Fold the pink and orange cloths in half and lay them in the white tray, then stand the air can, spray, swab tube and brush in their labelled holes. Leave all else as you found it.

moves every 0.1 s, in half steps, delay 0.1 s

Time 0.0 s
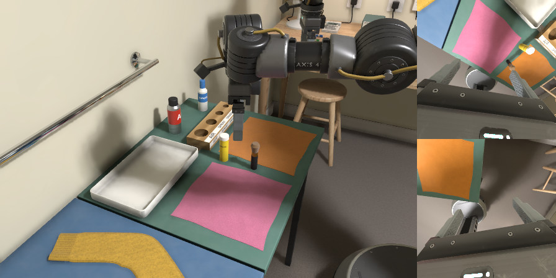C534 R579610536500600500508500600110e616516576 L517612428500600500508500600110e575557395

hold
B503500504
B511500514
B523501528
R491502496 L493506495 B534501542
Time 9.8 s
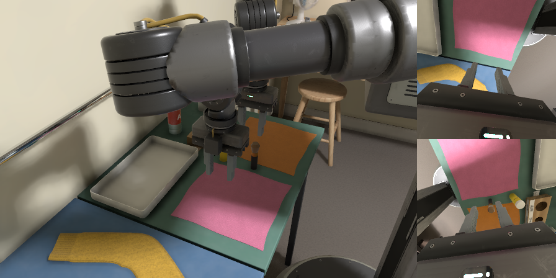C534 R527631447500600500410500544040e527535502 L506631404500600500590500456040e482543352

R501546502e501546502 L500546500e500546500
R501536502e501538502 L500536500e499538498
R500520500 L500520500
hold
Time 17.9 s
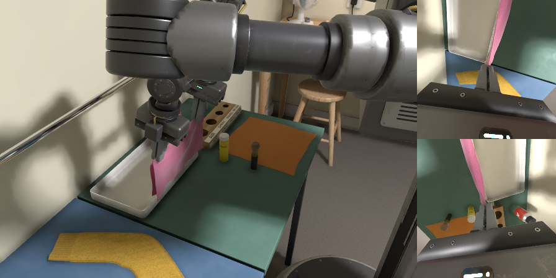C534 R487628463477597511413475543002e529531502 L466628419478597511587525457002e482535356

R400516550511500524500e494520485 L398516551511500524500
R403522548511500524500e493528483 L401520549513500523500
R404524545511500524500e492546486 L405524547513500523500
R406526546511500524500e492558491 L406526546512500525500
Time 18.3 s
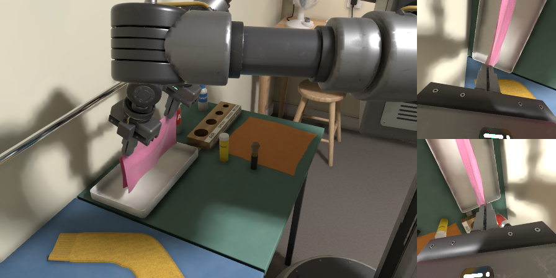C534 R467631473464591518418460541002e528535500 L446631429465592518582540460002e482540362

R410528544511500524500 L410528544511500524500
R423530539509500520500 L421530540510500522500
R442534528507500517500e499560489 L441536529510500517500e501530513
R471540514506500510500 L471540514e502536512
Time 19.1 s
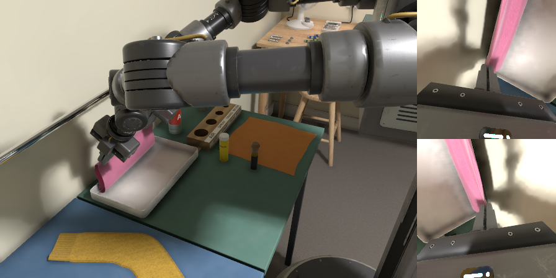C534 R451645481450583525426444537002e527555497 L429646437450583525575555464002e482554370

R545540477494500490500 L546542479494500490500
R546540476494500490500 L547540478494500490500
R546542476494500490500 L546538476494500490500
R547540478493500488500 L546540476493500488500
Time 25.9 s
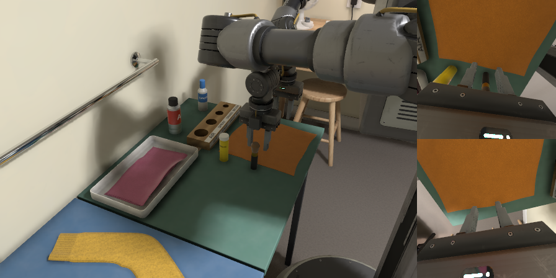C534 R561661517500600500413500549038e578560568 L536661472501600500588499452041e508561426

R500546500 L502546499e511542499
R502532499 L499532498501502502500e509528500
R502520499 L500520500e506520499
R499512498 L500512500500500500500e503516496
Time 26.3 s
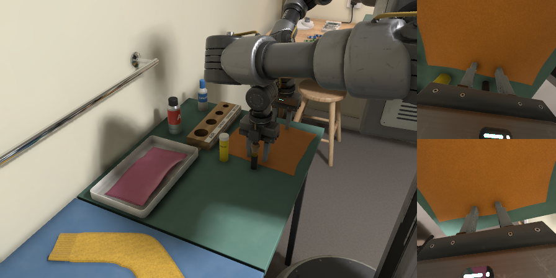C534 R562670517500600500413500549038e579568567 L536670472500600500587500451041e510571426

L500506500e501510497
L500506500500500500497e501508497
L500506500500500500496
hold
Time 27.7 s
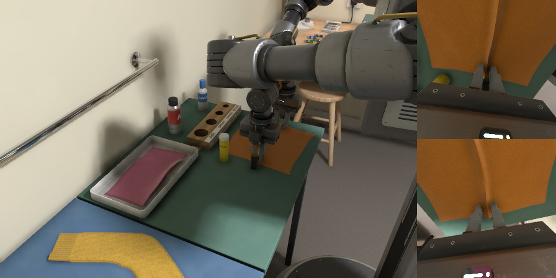C534 R562670517500600500413500549021e579569567 L536671472500600500587500451013e511573425

R499506503500500500493 L497508499500498500494
R499500503500500500493 L500502500499500498500
R499494503 L500496500
R498494501500500500495 L499494498500500500495
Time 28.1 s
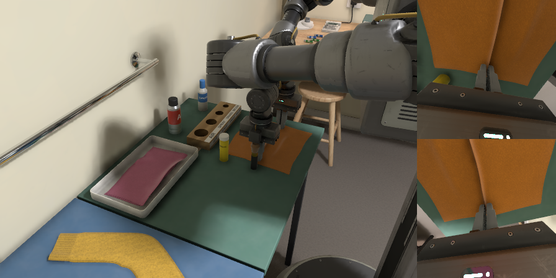C534 R562670517500600500413500549003e579568567 L536670472500600500587500451005e511573425

R500494500
hold
hold
L500500500
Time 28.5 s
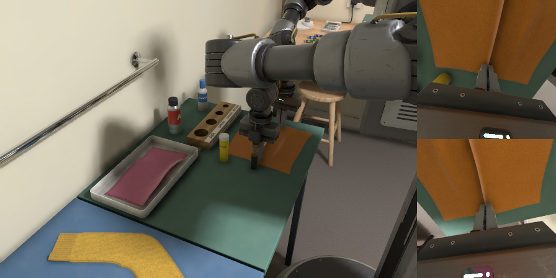C534 R562670517500600500413500549002e579568567 L536670472500600500587500451002e510572425

hold
hold
R500490500 L500490500
R498476501 L500476500
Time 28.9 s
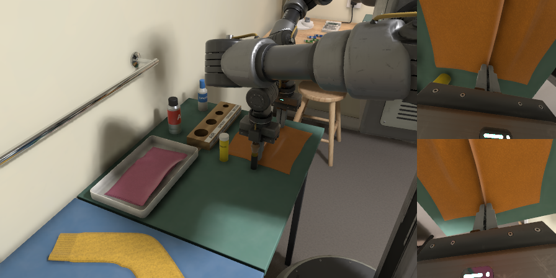C534 R562670518500600500413500549002e579568567 L536670472500600500587500451002e510572425

R495450503 L495450503
R494428506 L492426507
R487404510 L488404511
R485390513e498412513 L485390513e486408503
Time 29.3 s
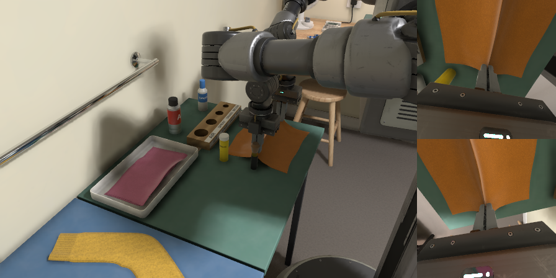C534 R561661518500600500413500549002e579562569 L535661473500600500587500451002e508567425

R483384514 L483386514e492386509
R481384515 L482382517e498374508
R481384515e515402503 L484384516e501388502
R482384517e521396500 L484384516e507392496
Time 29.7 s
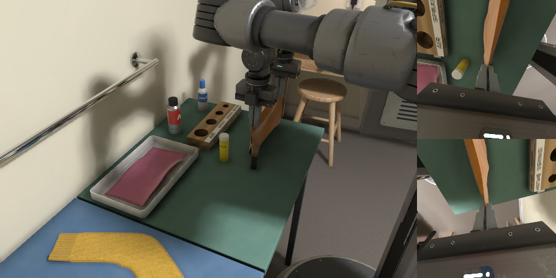C534 R557638521500600500413500549002e580544571 L532639475499600500587501451002e506546426

R483386514e525398495 L483388514e512396493
R484396512e526402490 L483396514e514408492
R487418510e522424490 L488418511e511436491
R491444508e517452493 L491444508e508460493
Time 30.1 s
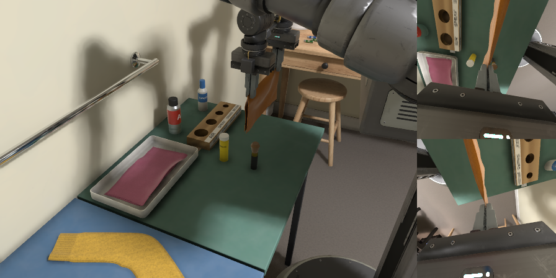C534 R554616524500600500413500549002e585524570 L529617478500600500587500451002e508526425

R495474503e508480498 L495474503
hold
hold
hold
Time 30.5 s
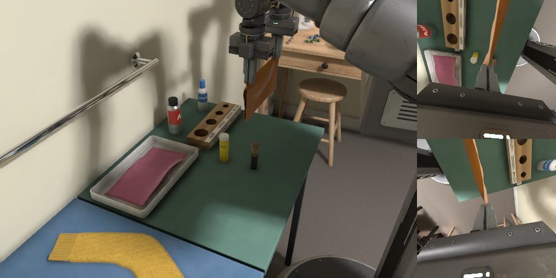C534 R553609525500600500413500549002e588518569 L528609479500600500587500451002e509520424

hold
hold
L500500500
hold
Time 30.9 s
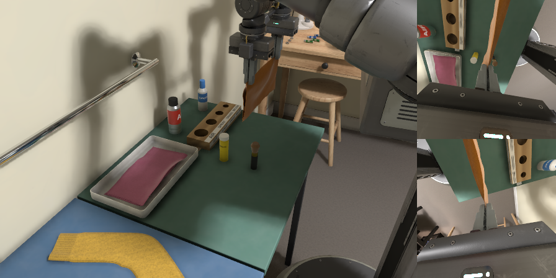C534 R553609525500600500413500549002e588518569 L528609479500600500587500451002e509520424

hold
hold
hold
hold
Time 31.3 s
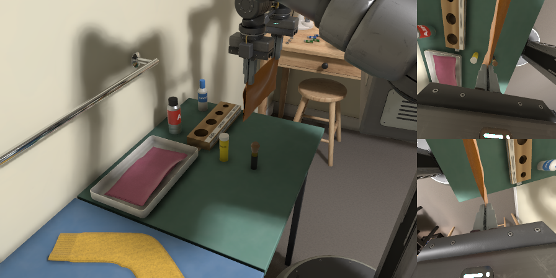C534 R553609525500600500413500549002e587518569 L527609480500600500587500451002e509520425

hold
hold
hold
hold
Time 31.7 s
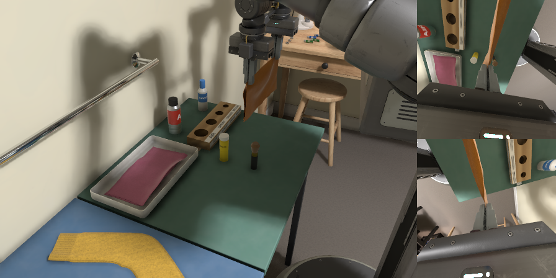C534 R553609525500600500413500549002e587518569 L527609480500600500587500451002e509520425

hold
hold
hold
R491500492 L491500492
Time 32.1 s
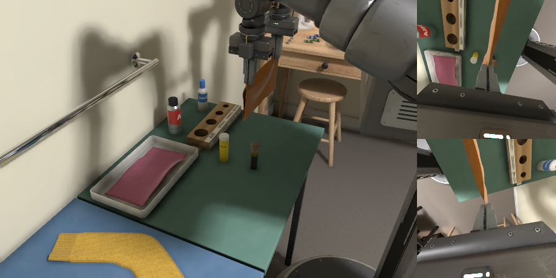C534 R553609525500600500413500549002e587518569 L528609480500600500587500451002e509520425

R480500481501500502500 L480500481501500502500
R460498465503498505500 L461498463503498505500
R441498448504498507500 L443498447504498507500
R425496432506498510500 L427496431505498509500e461468430
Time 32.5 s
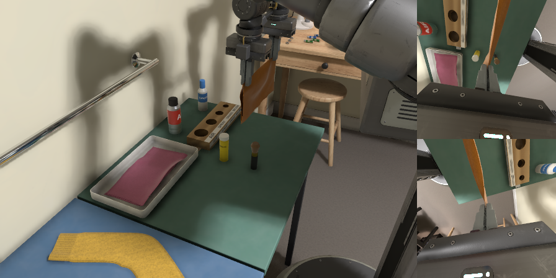C534 R549609522499600501413499549002e582517567 L524609476498600500587502452002e506520421

R416496424506498510500 L419498422505498509500e460464421
R412496421505498513500 L414496417506498510500e458470413
R410498422505498513500 L415496419506498510500
R410498422505498513500e418490415 L414496420504498511500
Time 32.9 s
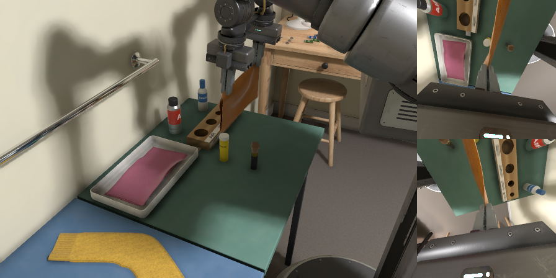C534 R533609508492600505412491547002e564515554 L509609462492600504588509453002e498515406

R412498421504498511500e426492413 L415496419504498511500
R412496421504498511500e433494409 L415496419505498513500
R412496421507498512500 L415496419507498512500
R410496422507498512500 L415496419506498510500
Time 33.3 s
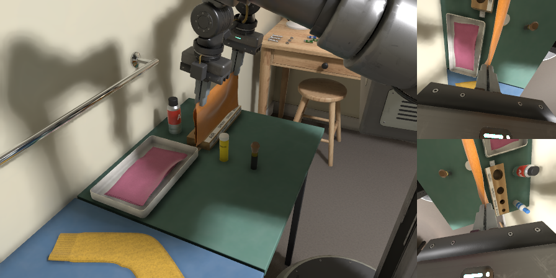C534 R516608492485599508413483546002e548513537 L492608446484598508587518455002e491513387

R410496422507498512500 L414498420506498510500
R409502432505498513500 L412504430505498513500
R409512445506498515500 L413512443506498515500
R410526470506498515500e468526435 L413526469506498515500
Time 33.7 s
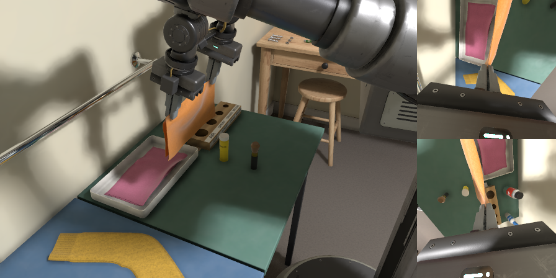C534 R498608477477597512414474544002e537515518 L475608431477597512586526456002e487515368

R409540494507498517500e471538449 L410538491507498517500
R408554515508498518500e476548465 L409552510509498516500
R407564527509500520500e478558473 L408562524510500517500
R409566533509500520500e480564477 L408566532509500520500
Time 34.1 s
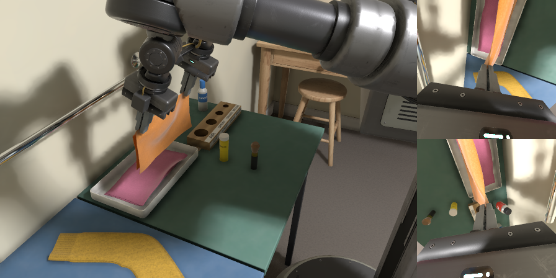C534 R480615474468593516416464541002e532522507 L457615427467593516584536459002e484523362

R409564533509500520500e481568474 L409564533509500520500
R409560538508500518500e484568477 L410560535509500520500
R411556538508500518500e487576482 L412556536510500517500
R427554537509498516500e490576487 L426552535509500516500
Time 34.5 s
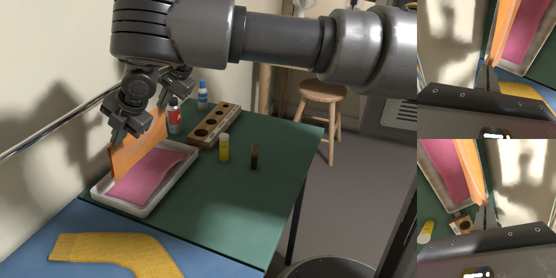C534 R462628479457588522422452539002e528535502 L439628433456588520579548461002e482535367

R444552531508500514500e495574496 L443550530508500514500
R472550520506500510500e501568502 L473550517
R498550508e503554505 L498548505
R520548495499500498500e503534505 L522544494500500500500
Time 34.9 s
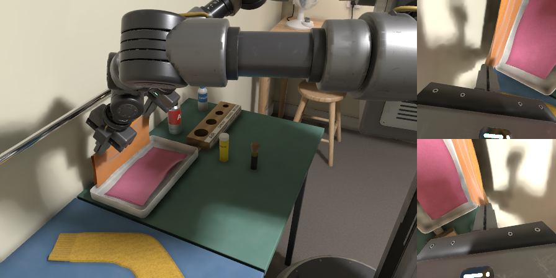C534 R450638484450583525426444537002e527549499 L427638438449583524574556463002e482546372

R536546487497500495500 L536544487497500495500
R544542480495500491500 L544542480497500490500
R546542479496500489500 L546542479496500489500
R546540479495500487500 L547542478496500489500
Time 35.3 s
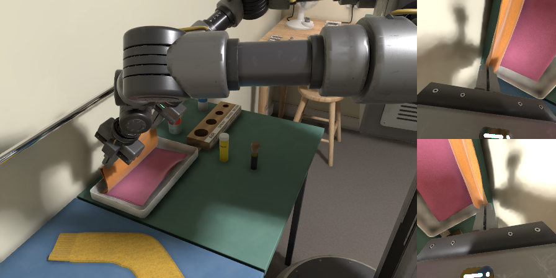C534 R456647482452584524425446537002e527555500 L433647435451584523576554463002e482551371

R547542478493500488500 L547540478493500488500
R547540478494500490500 L546540476493500488500
R547542478494500490500 L547540478493500488500
R547540478495500487500 L547540478496500489500
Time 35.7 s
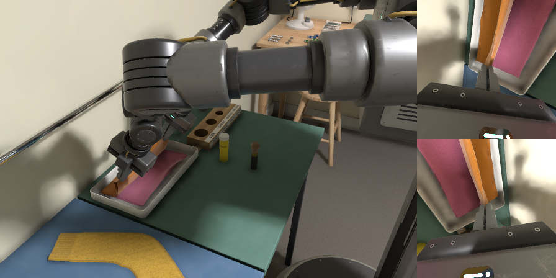C534 R465655478459589521421454539002e528559501 L442655431458589520580546461002e482555369

R546538479495500487500e503518496 L545540477496500489500
R543536478494500490500e503516496 L541536479494500490500e502512499
R536530482495500491500 L536532482495500491500e502510499
R525522488496500493500 L527522487496500493500e501508502
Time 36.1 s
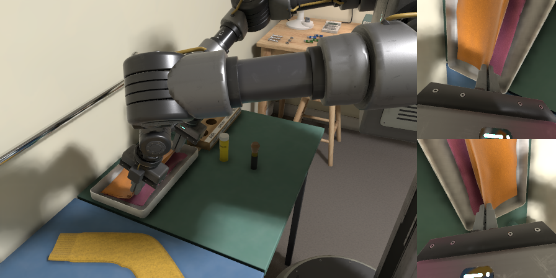C534 R474663473466592517417461541002e529563501 L450663427465592517583539460002e482559367

R517516493 L518514492
R509508495
L502502499499500498500
L500500500
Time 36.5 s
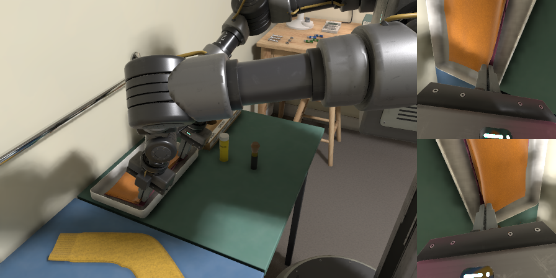C534 R477667472468594516416465541002e529566501 L455666425468593515584536459002e483560367

hold
hold
R497498502500500500524 L497498502500500500524
R491496505 L491496505
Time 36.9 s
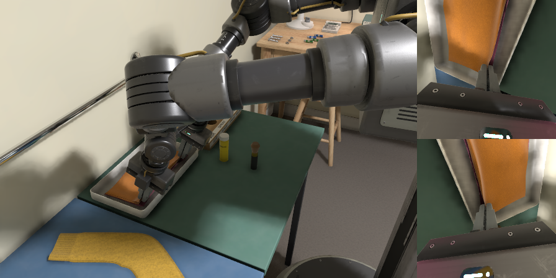C534 R477667472468594516416465541002e529566501 L455666425469594515584535459002e483560368

R490494506 L490494506
R490494506 L490494506
hold
L497498502
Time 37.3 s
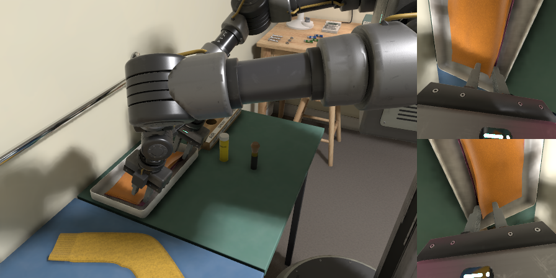C534 R475666473468594516416465541026e529565501 L453665426469594515584535459026e483560368

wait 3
R500500500
hold
hold
R502492499 L502492499
R503480498 L503482498
R506462499 L505464497
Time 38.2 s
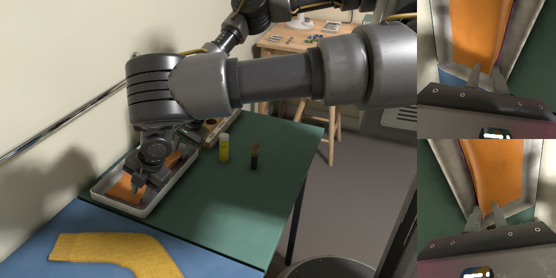C534 R475665473468594516416465541026e529565501 L452665426469594515584535459026e483559368

R510446497 L510450494
R514428497497500499500 L520436491
R522416499495500498504e500436532 L532430484e496446472
R529410507493502499500 L549430477e496442468
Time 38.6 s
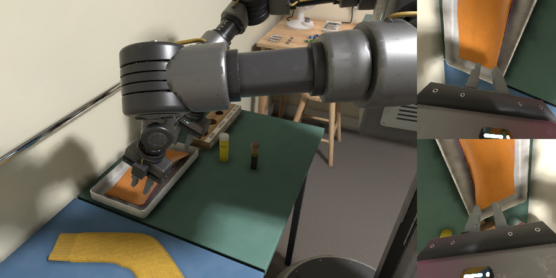C534 R477655472468594515416465542026e528558504 L454656425469594515584535459026e482553365

R533412514490502499511 L563434469e499446466
R528428530483502498500 L566442467e502452467
R519446549477504497509 L561452470e503460473
R505468573470506496500 L543466478500500500500
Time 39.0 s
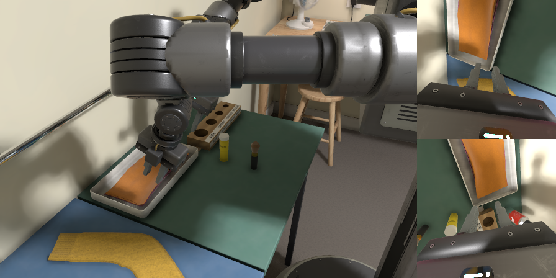C534 R483639474469595509416468545037e531545516 L466643419468594515584535459026e482542358

R493486589465506495509 L530480488
R487498599462506494500 L515492494
R482498602463504496508
R474498597466504496500
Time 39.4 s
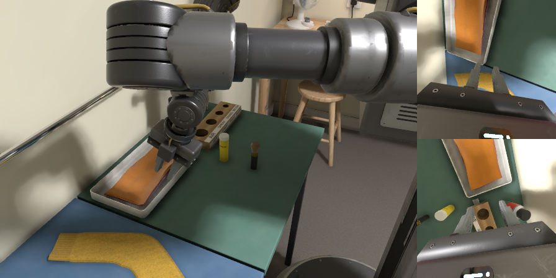C534 R482635490472595489418482554055e542545538 L472638416468593516584536459026e482538355

R467498592470504496504
R457498579475504496500e510510513
R455498567482504496500 L499500498
R462498547488502500500
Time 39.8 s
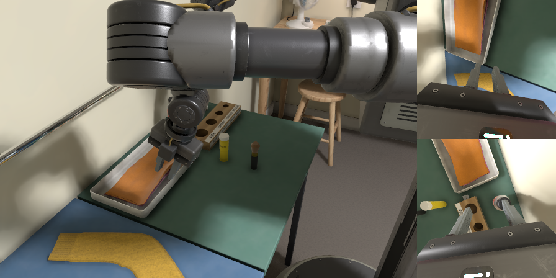C534 R476634509474592470419496558067e550549548 L472638416468594515584535459026e482538356

R475500528
R486500512498500501500
hold
hold
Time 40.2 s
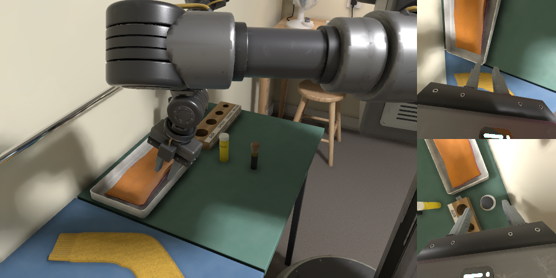C534 R470634516475590465419500559067e547550545 L472638416468594515584535459026e482538355

R500500500
hold
R499504498
R498514497
R495530491
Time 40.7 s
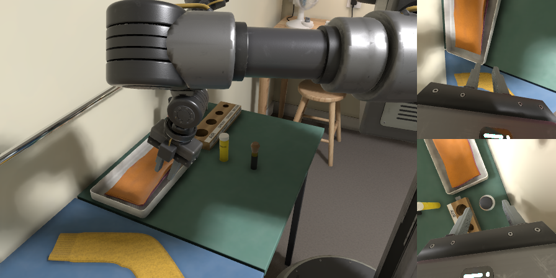C534 R470635516474590465419500559067e547550545 L472638416468594515584535459026e482538355

R491550489
R489562485
R489564485
R489554485
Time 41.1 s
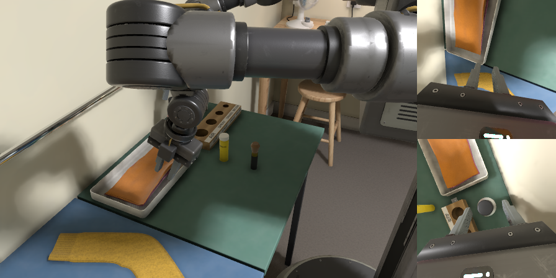C534 R468644513475590465419500559067e545556541 L472638416468594515584535459026e482538355

R494544490
R495532491
R495522496
R498512497
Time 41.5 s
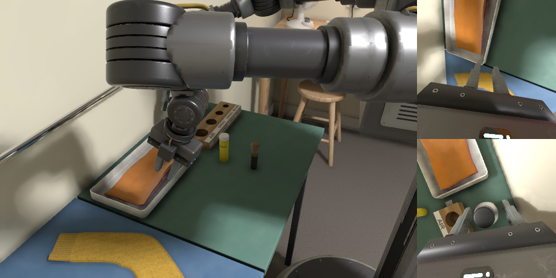C534 R467653511475590465419500559067e543563536 L472638416468594515584535459026e482538355

R500506500
hold
hold
R500498500500500500466
hold
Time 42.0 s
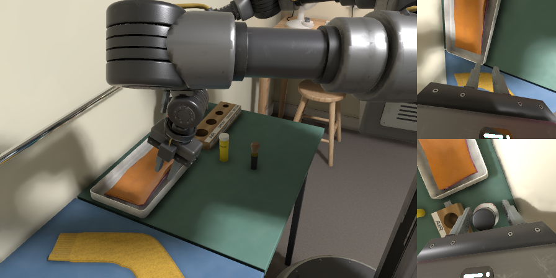C534 R467654511474590465419500559067e542564535 L472638416468594515584535459026e482538355

hold
R500500500
hold
hold
